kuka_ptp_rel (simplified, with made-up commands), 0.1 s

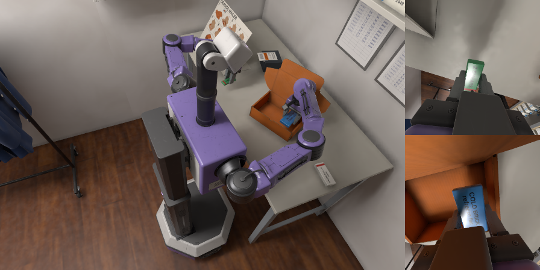R joints 97 0 76 60 -47 -99 69, 556 50 91, -1 -1 -100, 34 -94 0, 54. L joints 127 86 48 109 -50 -111 66, 405 433 82, -14 -2 -99, 14 -99 0, 32. Torso joints 700. Base. Camera -190 -490 1086, 24 52 -82, 91 -41 1

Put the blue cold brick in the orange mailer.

R: PTP_REL {A1 -1.15, A2 -0.72, A3 -0.95, A4 -1.16, A5 -0.75, A6 1.51, A7 -1.15}
R: GRIP(44.2)
L: PTP_REL {A1 0.13, A2 0.11, A3 0.09, A4 -0.07, A5 0.22, A6 -0.32, A7 0.02}
L: GRIP(23.7)
SET_torso({t1 -1.6})
